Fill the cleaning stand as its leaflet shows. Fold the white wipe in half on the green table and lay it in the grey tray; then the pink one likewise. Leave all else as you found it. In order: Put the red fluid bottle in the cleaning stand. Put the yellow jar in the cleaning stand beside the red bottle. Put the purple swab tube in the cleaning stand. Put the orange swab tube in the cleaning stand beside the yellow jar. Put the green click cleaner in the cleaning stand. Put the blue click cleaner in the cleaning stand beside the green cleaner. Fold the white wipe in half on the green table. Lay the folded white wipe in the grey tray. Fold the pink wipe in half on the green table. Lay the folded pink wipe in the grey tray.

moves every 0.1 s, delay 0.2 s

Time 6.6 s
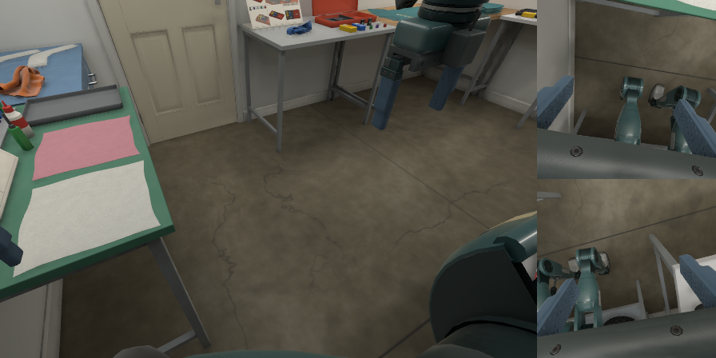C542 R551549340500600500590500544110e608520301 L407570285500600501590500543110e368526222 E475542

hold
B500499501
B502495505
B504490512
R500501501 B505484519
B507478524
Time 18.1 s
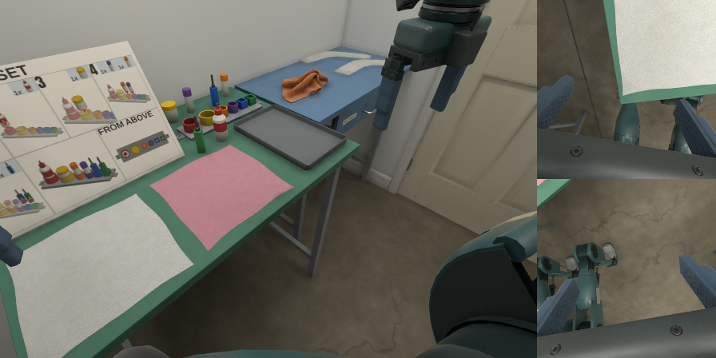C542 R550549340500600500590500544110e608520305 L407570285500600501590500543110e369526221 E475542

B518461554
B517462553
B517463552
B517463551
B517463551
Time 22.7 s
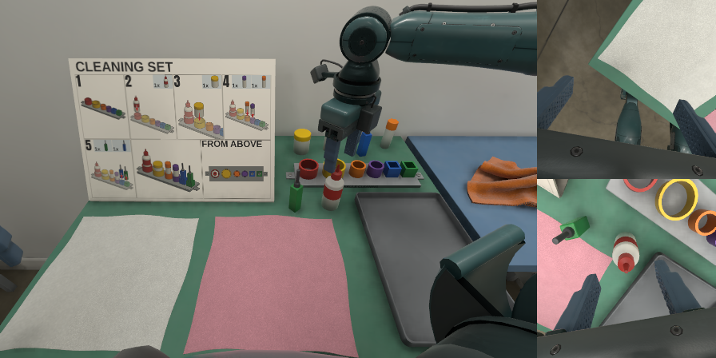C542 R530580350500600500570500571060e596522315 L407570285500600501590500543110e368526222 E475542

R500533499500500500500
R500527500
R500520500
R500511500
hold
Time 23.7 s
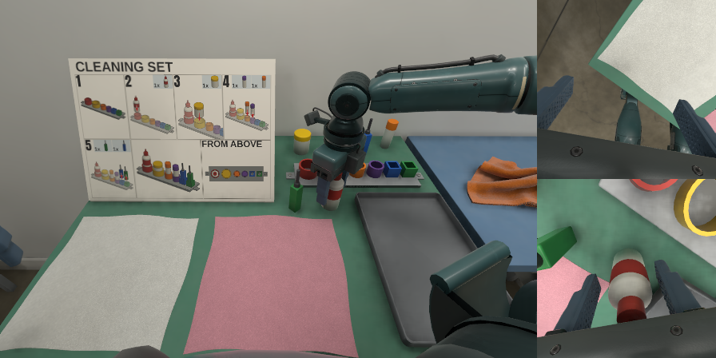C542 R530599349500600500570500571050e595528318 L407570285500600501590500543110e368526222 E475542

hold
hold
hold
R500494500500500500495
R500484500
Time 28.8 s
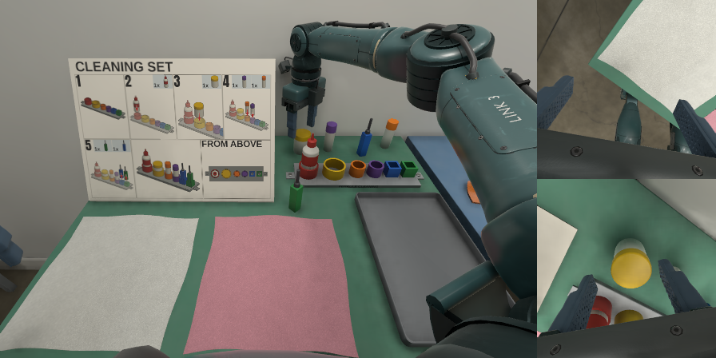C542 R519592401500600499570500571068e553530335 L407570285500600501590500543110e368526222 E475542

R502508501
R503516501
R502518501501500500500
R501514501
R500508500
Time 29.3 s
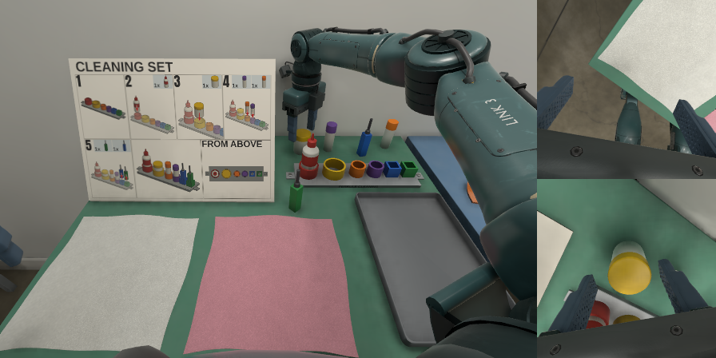C542 R519596401500600500570500571068e553532335 L407570285500600501590500543110e368526222 E475542

R500503500
hold
hold
R500500500500500500472
hold
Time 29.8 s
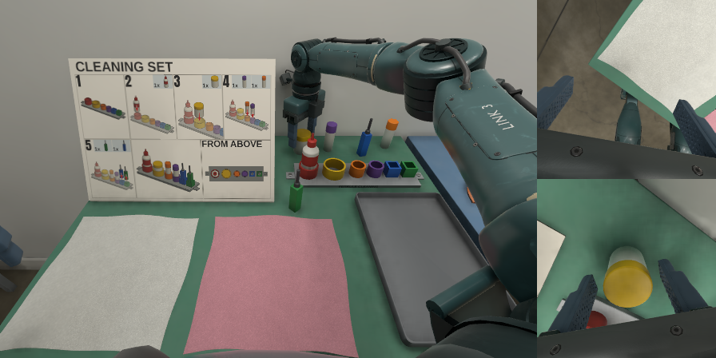C542 R520600402500600501570499571068e554534336 L407570285500600501590500543110e368526222 E475542

hold
hold
hold
hold
R500498500
R500488500500500500494
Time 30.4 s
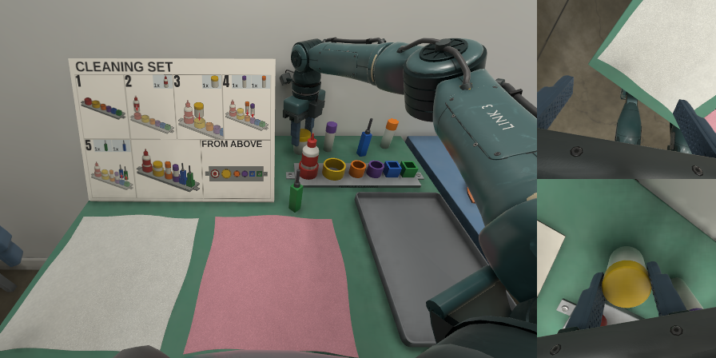C542 R520600402500600501570499571044e554534336 L407570285500600501590500543110e368526222 E475542

R500476500
R501463499
R504457495
R512466482e528475491
R520480467
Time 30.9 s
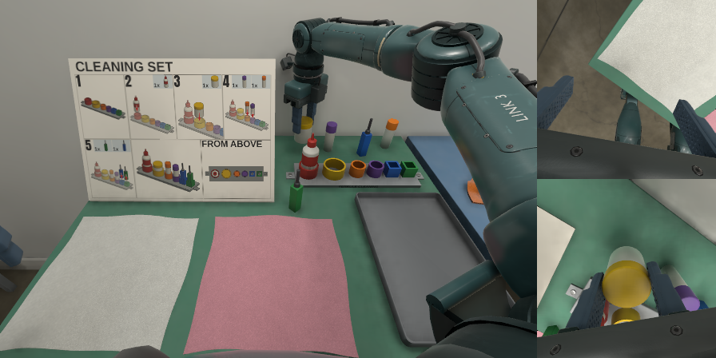C542 R520585401500600501570499571044e556527334 L407570285500600501590500543110e368526222 E475542

R526492459499500500500
R528499457
R525507461
R520514467e535505482
R513518479
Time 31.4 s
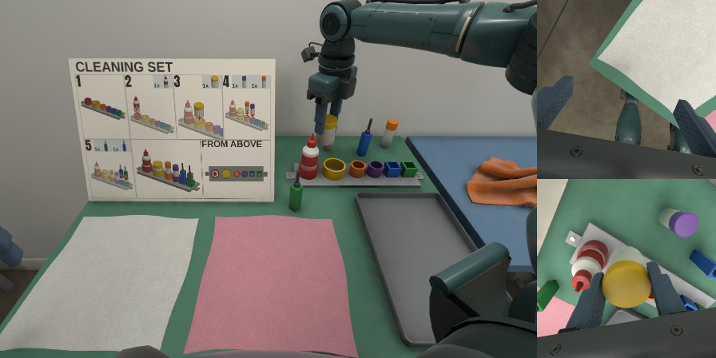C542 R533581380500600501570499571044e583522325 L407570285500600501590500543110e368526222 E475542

R506519490
R502513497
hold
R500500500
hold
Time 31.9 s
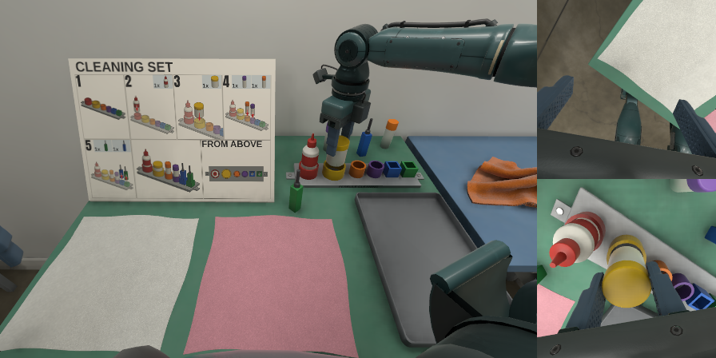C542 R537588374500600500570500571044e589524322 L407570285500600501590500543110e368526222 E475542

hold
R500503499
R500505499
R500507500
R500509501
R500511500
R500512500
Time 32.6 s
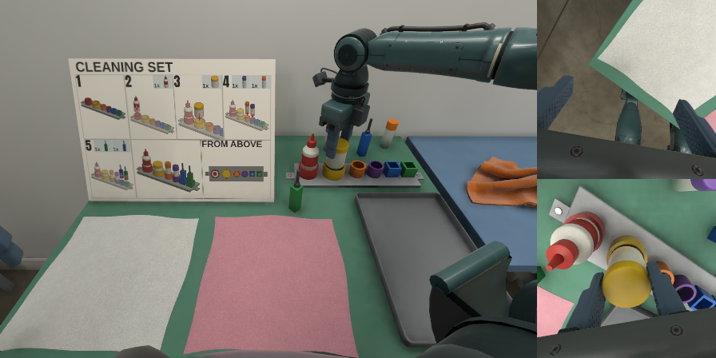C542 R536590374500600500570500571044e589526322 L407570285500600501590500543110e368526222 E475542

R500514500
R500514500
R500509499
R500503500
hold
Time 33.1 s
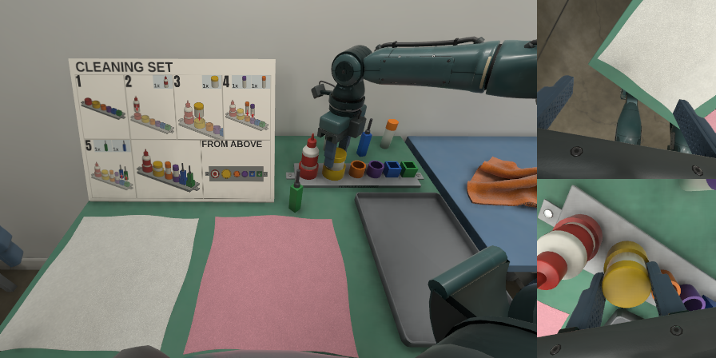C542 R536597374500600500570500571044e588528323 L407570285500600501590500543110e368526222 E475542

hold
R500501500500500500517
hold
hold
hold
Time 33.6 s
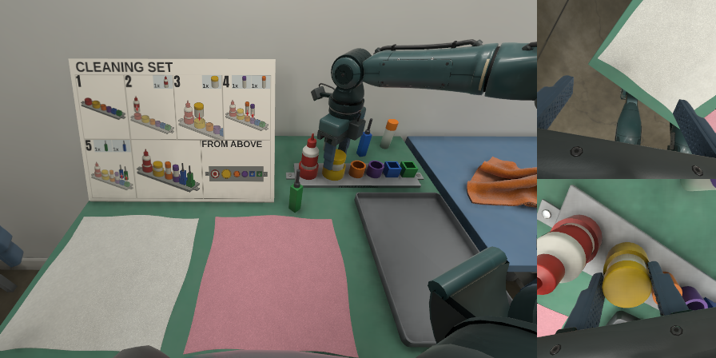C542 R536597374500600500570500571060e588528323 L407570285500600501590500543110e368526222 E475542

hold
hold
R500495500
R500485500
R500476506e498490499
R501472518e489487504
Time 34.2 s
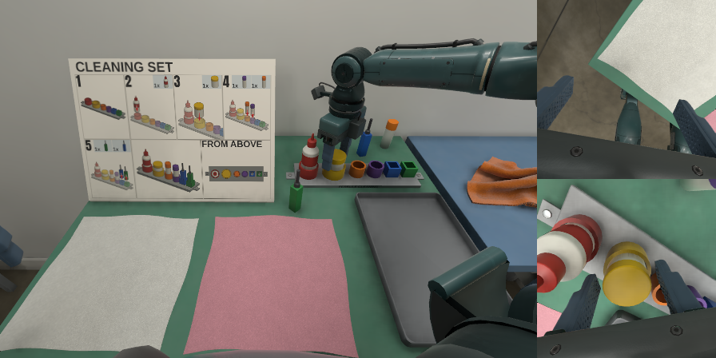C542 R537595374500600500570500571061e589527322 L407570285500600501590500543110e368526222 E475542

R501474530
R501481540
R501488545
R501494545
R501500537
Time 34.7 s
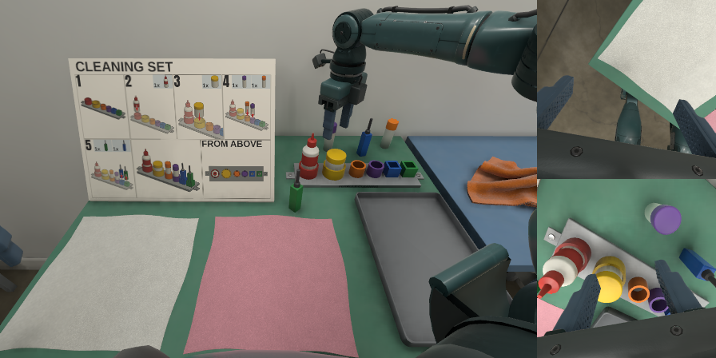C542 R537582391500600500570500571061e576523328 L407570285500600501590500543110e368526222 E475542

R501509522
R501512510
R501507504
R500502501500500500500
hold
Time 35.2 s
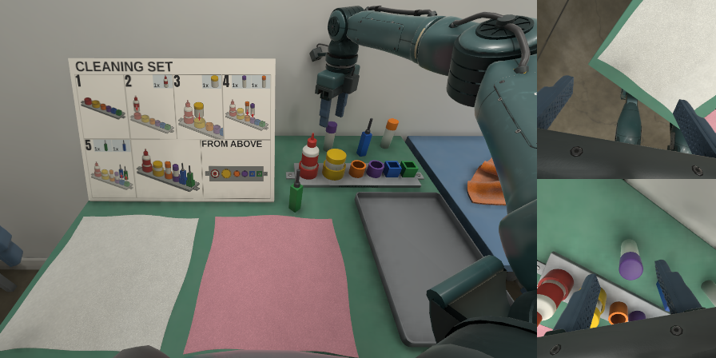C542 R538585403500600500570500571061e565527333 L407570285500600501590500543110e368526222 E475542

hold
R501511501500500500488
R502521502
R501523502
R500518501e498505501
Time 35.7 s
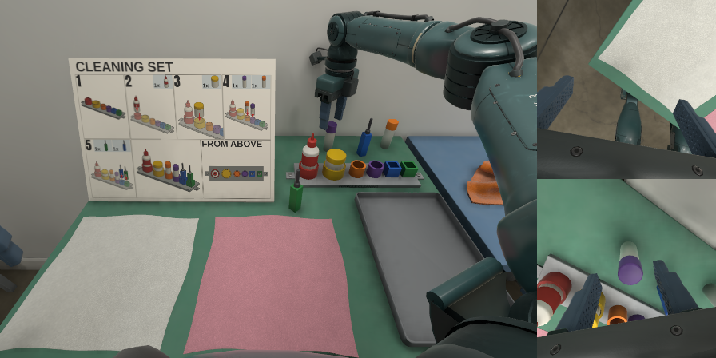C542 R538590403500600500570500571049e564530333 L407570285500600501590500543110e368526222 E475542

R500510500
R500503500
hold
hold
R500500500500500500473
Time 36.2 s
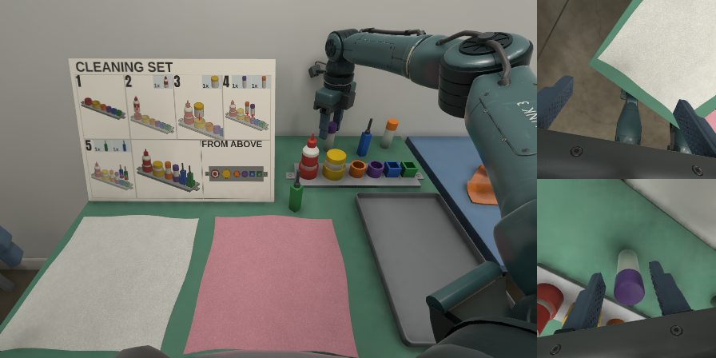C542 R538595403500600500570500571049e564531334 L407570285500600501590500543110e368526222 E475542

hold
hold
hold
hold
hold
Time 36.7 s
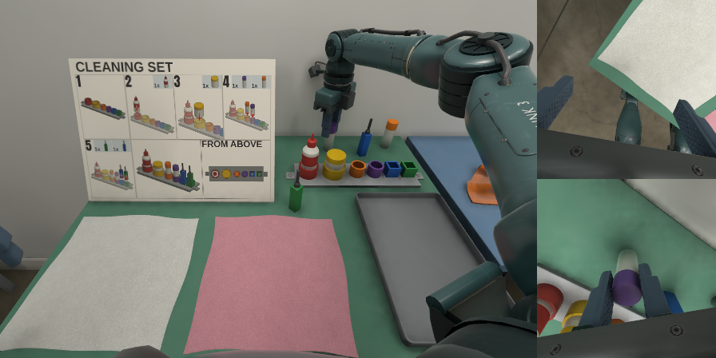C542 R538595403500600500570500571027e564532334 L407570285500600501590500543110e368526222 E475542

R500498500500500500493
R500488500500500500504
R501477499
R505467495
R510463489
R520473477e536482484
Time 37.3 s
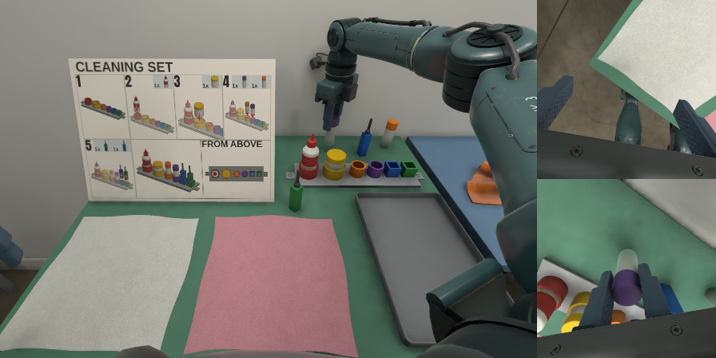C542 R540584402500600500570500572027e566528333 L407570285500600501590500543110e368526222 E475542

R529488465e551488476
R533495460
R533497460
R531500462
R527505467
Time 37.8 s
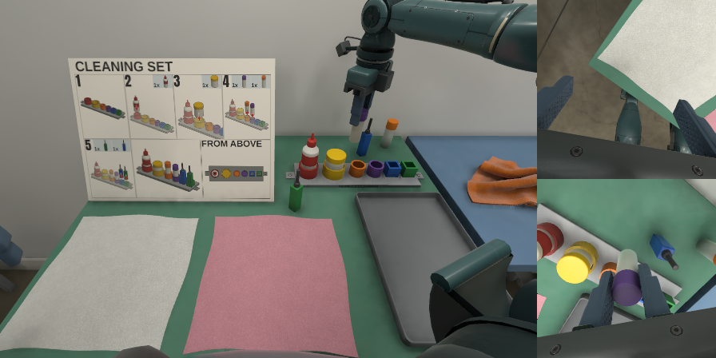C542 R554578385500600501570500572027e591523320 L407570285500600501590500543110e368526222 E475542

R518511478
R509515489
R503511496
hold
hold
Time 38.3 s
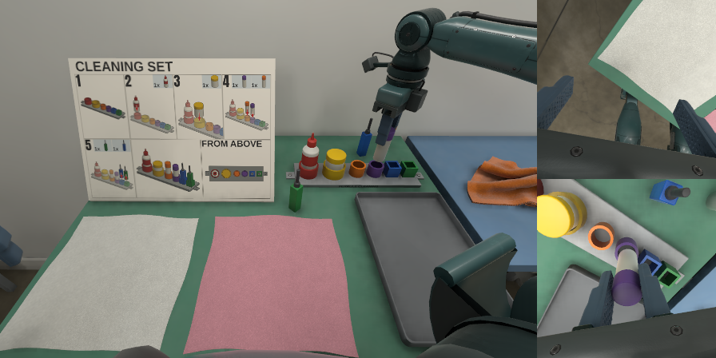C542 R562583374500600500570500572027e602529311 L407570285500600501590500543110e368526222 E475542

hold
R500502500499500500500
R499505500
R499508501499500500500
R499509501
R500511500e499498501
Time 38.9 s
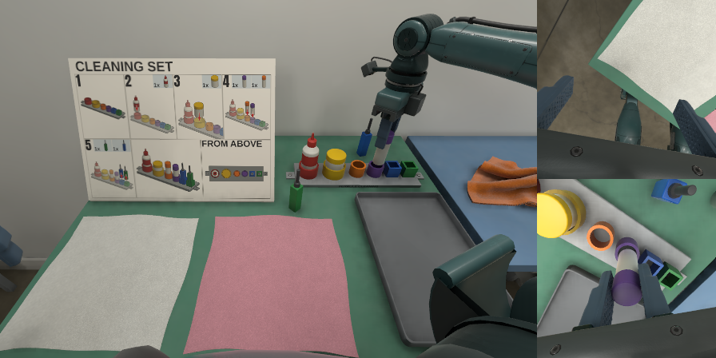C542 R562585374500600498570501572027e602529312 L407570285500600501590500543110e368526222 E475542

R500513499
R500514500
R500514500
R500508500
R500502500
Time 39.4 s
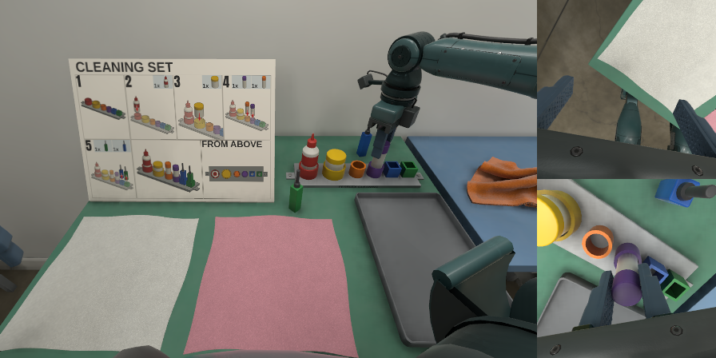C542 R562592374500600498570501571027e601530312 L407570285500600501590500543110e368526222 E475542

hold
hold
R500500500500500500523
hold
hold
hold
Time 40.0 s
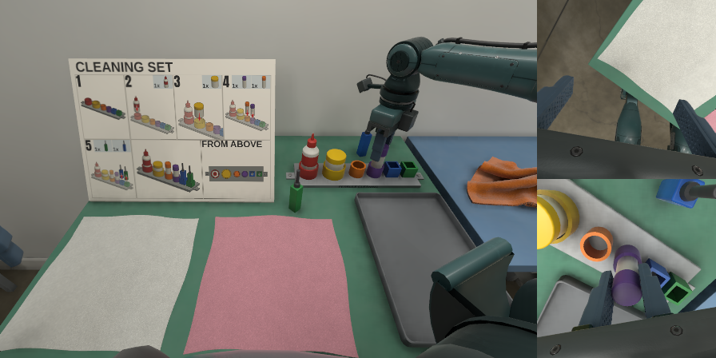C542 R562593374500600498570501571036e602530312 L407570285500600501590500543110e368526222 E475542

hold
hold
R500494500
R500482500
R501469503
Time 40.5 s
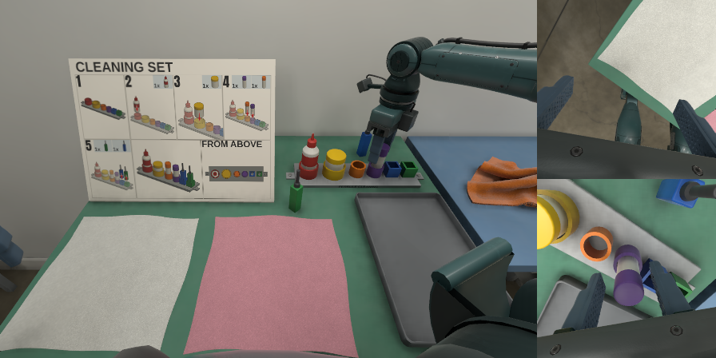C542 R562591374500600498570501571050e602530312 L407570285500600501590500543110e368526222 E475542

R504460509501500501500
R510466521504500503500
R518483535506500506500
R523496546508500508500
R525501549509500508500e486498512
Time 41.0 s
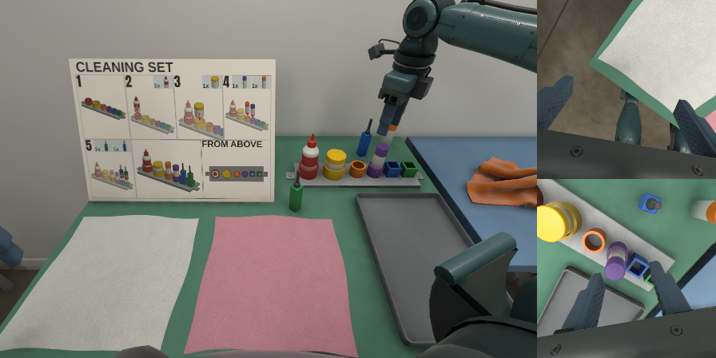C542 R568576386493600505570501571050e600527314 L407570285500600501590500543110e368526222 E475542

R524506546509500508500e483500515
R521513542508500507500
R515519531506500505500
R508521517
R503517506502500501500
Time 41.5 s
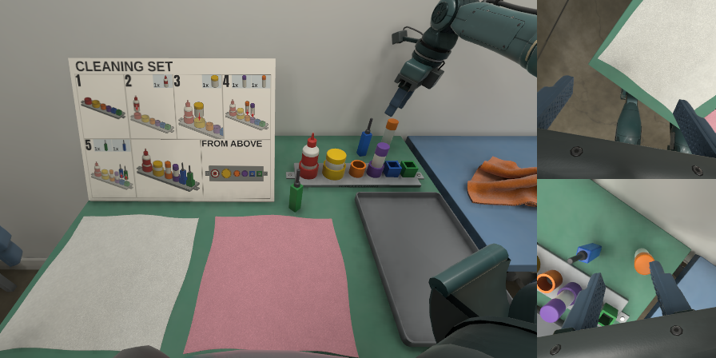C542 R579581407481596518570501571050e590529322 L407570285500600501590500543110e368526222 E475542

hold
R500502500
hold
hold
R502511500
R503522500
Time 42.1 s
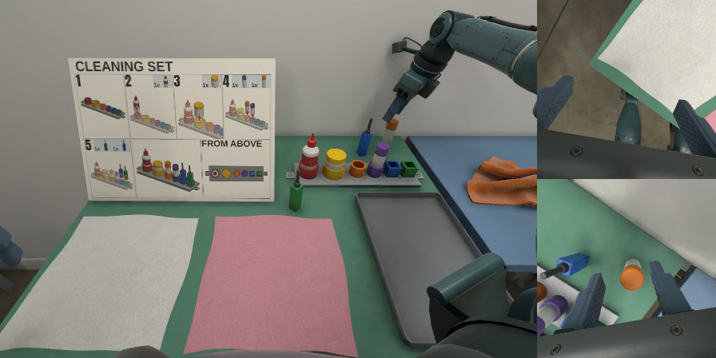C542 R579585408480596519570500571050e590531322 L407570285500600501590500543110e368526222 E475542

R503524500
R501519500
R500511500
hold
hold
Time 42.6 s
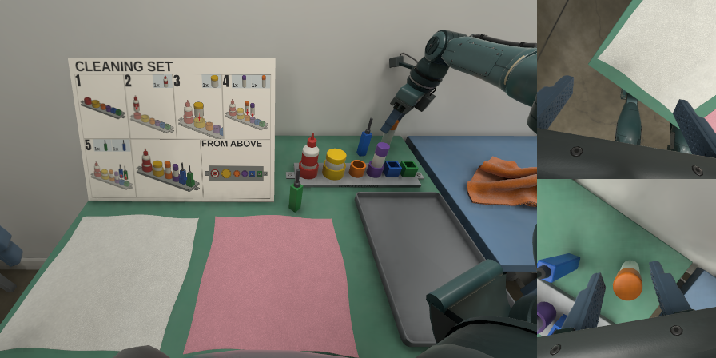C542 R580594408480596519570500571050e590535323 L407570285500600501590500543110e368526222 E475542

hold
hold
R500500500500500499472
hold
hold
hold
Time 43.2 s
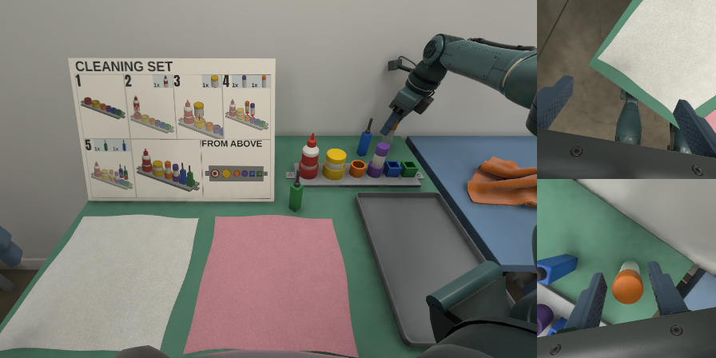C542 R580595408481596519570499571037e590535323 L407570285500600501590500543110e368526222 E475542

hold
hold
R500498500
R500489500500500500493
R500477500500500500504
R500465500e498484499
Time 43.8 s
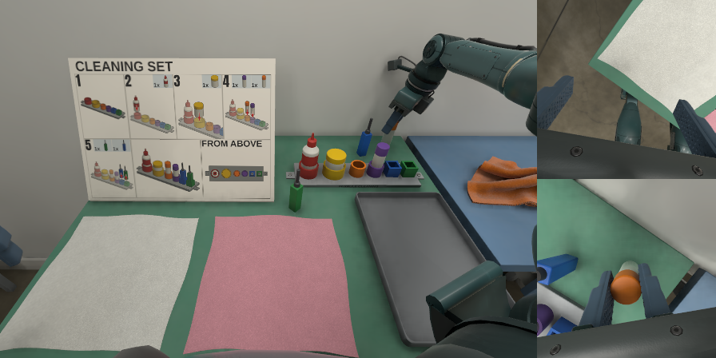C542 R580594408481596519570499571027e590534323 L407570285500600501590500543110e368526222 E475542

R500456500
R499451499
R496453496500499500500
R486464485500493500500
R476478472499487500500
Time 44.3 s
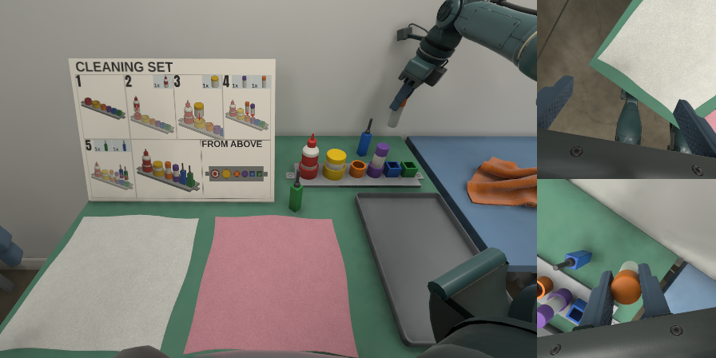C542 R579572407481596519570500572027e589525322 L407570285500600501590500543110e368526222 E475542

R470491465499485500500e524498480
R467499463500484501500e523502481
R466502461499483501500
R466503461499482500500
R468506464499483500500
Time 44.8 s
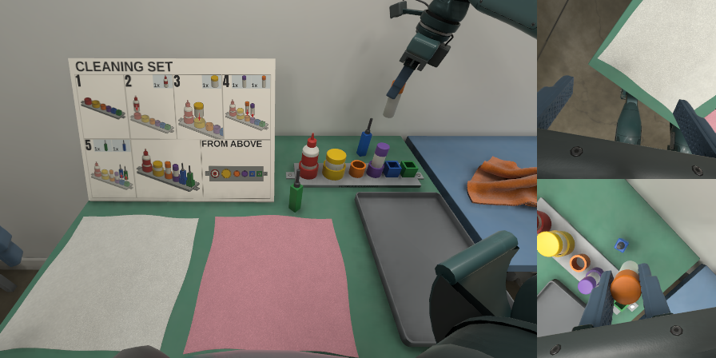C542 R565564391477596514550499587027e601525312 L407570285500600500590500543110e368526222 E475542

R472511469499486501500
R480519478499490501500
R489526488499494501500
R496528495
R499527498
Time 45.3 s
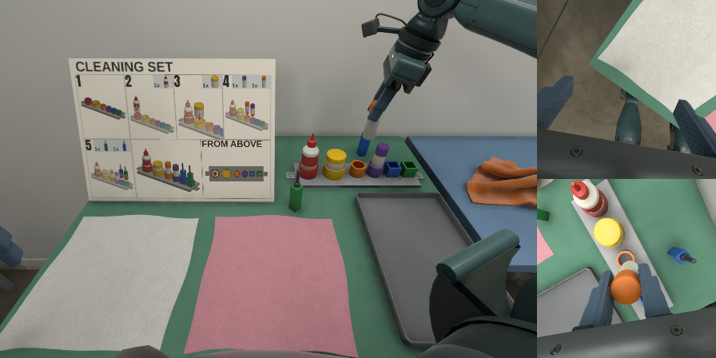C542 R551570375474596508526499596027e605530309 L407570285500600501590500543110e368526222 E475542

R500523499
R500518500e501501499
R500511500
hold
hold
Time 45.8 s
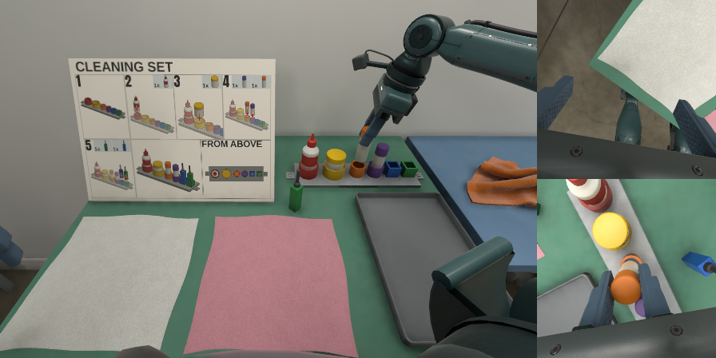C542 R550583374474596507525500597027e606532308 L407570285500600501590500543110e368526222 E475542

hold
R501502501500500499500
R502504501499500498500
R500507501
R499508501
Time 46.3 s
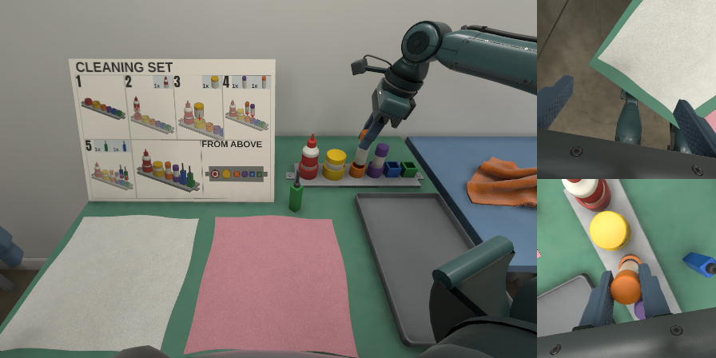C542 R550584374475597506525500597027e605532309 L407571285500600501590500543110e368527222 E475542

R499510500
R500513500
R501515500
R501514500
R500509500
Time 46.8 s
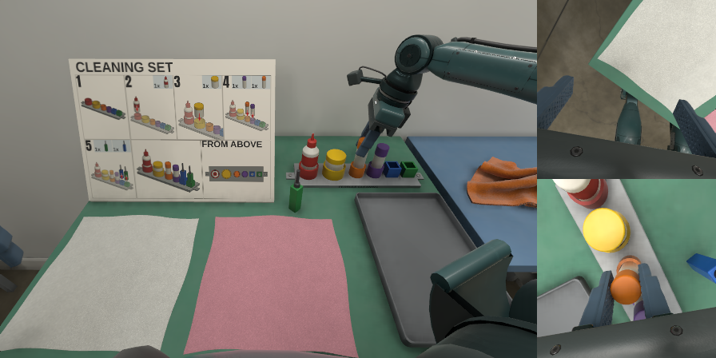C542 R550591375475597506525500597027e605533309 L407571285500600501590500543110e368526222 E475542

hold
hold
R500500500500500500515
hold
hold
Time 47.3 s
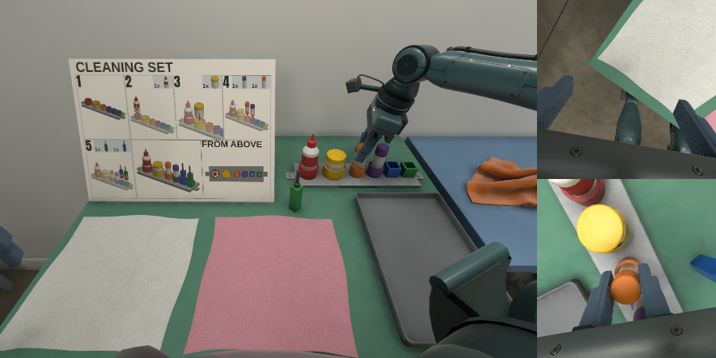C542 R550592375475597506526500597031e605533309 L407571285500600501590500543110e368526222 E475542

hold
R500498500
R500488500
R499478499
R493470495499503499500
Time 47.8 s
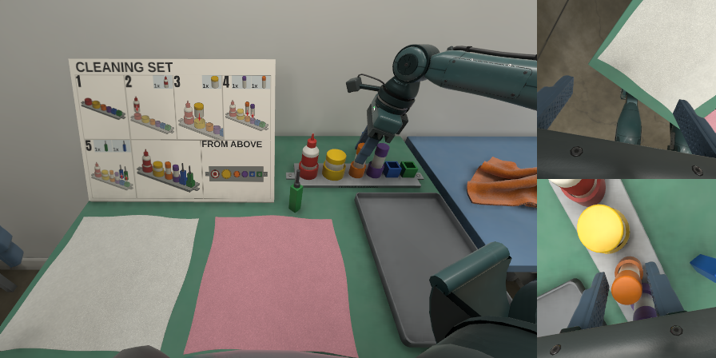C542 R550590374475597506525500597042e605533309 L407571285500600501590500543110e368526222 E475542

R484468489498506497500e495487503
R472476482498510495500
R464486475497514494500
R461492472497516493500
R461492472497516493500
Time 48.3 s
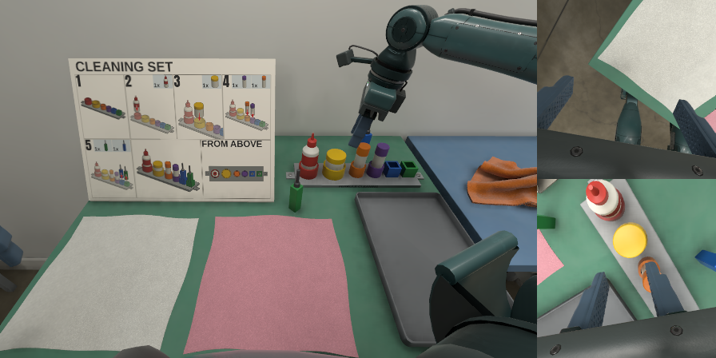C542 R539577367482598506539502592042e602527312 L407570285500600501590500543110e368526222 E475542

R461492472496516494500e475479516
R460493472496516494500e471477516
R462496473497515494500e469479515
R467501476497513495500e471484513
R478508485498509497500
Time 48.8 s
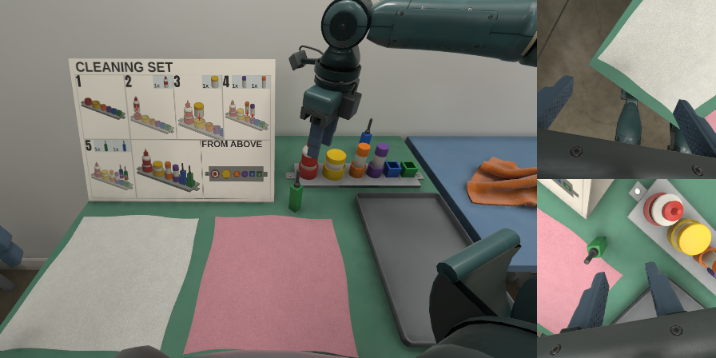C542 R517573351497600502565501576042e587516320 L407570285500600500590500543110e368526222 E475542

R489514492499504499500
R497511497499501500500
hold
hold
hold
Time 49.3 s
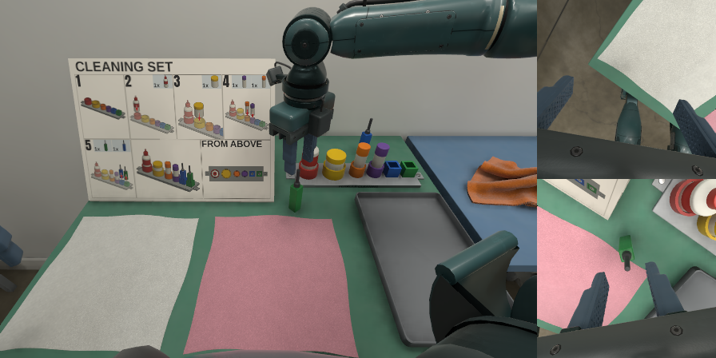C542 R511577346500600500571500570042e581515323 L407570285500600501590500543110e368526222 E475542

R500505501500504500500
R499512501500507500500
R499522501501508500500
R499529501501507500500
R500533500
R500533500e496509505
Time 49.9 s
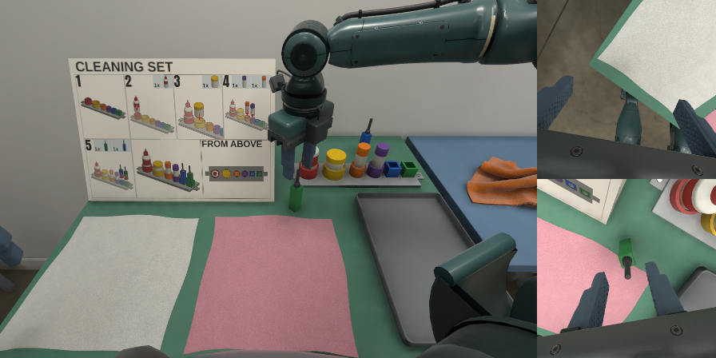C542 R510586347500600500578500562042e580518325 L407570285500600501590500543110e368526222 E475542

R500528500e496507504
R500520500e497506503
R500511499
hold
hold
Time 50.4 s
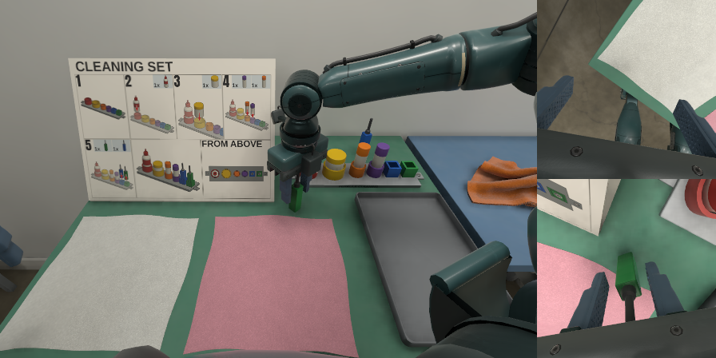C542 R511599347500600500579500562042e579522327 L407570285500600501590500543110e368526222 E475542

hold
R500499501500500500471
hold
R500500500
hold
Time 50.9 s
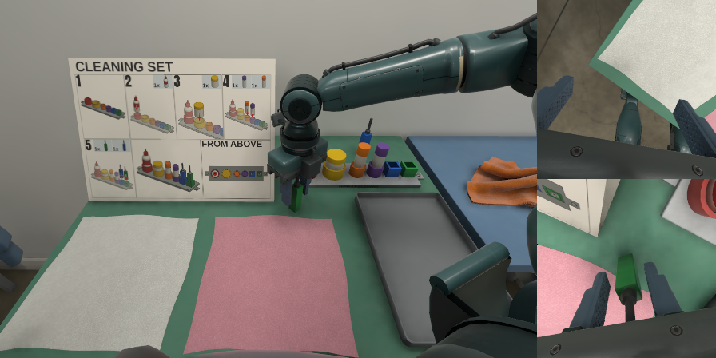C542 R510599347500600500579500562030e579522327 L407570285500600501590500543110e368526222 E475542

hold
hold
R500494500
R500482500
R500468500500500500490
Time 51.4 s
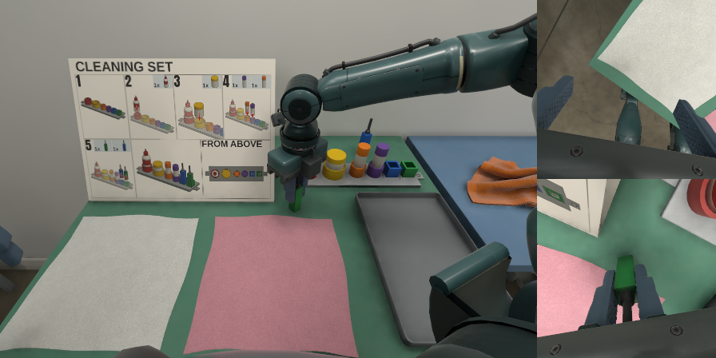C542 R510598347500600500579500562019e579521327 L407570285500600501590500543110e368526222 E475542

R500457500
R502450501e504483492
R506449503500498499500e505481490
R517458507500494499500
R534475512500488497500
